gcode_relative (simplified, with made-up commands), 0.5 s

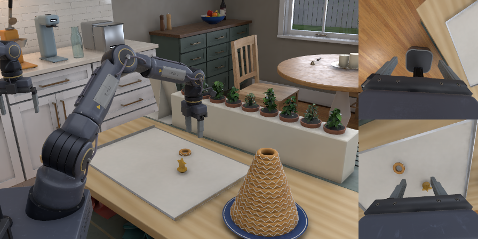R 448 -599 138, 0 0 -100, -87 -50 0, 65. L 443 49 275, 0 0 -100, 0 -100 0, 110. Base. Camera -877 -462 728, 93 -5 -37, -8 -100 -4

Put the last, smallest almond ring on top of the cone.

T1 G91 G1 X66.1 Y28.4 Z-63.1
